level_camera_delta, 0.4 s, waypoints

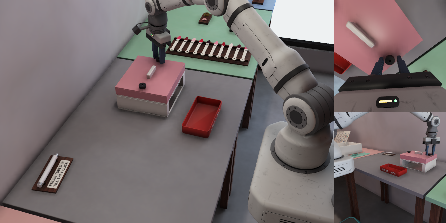R -50 867 1410, 0 100 0, -53 0 85, 38. Base. Camera 992, -1 63 78, 100 2 0

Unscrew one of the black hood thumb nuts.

R500500499500606499462 B500500500
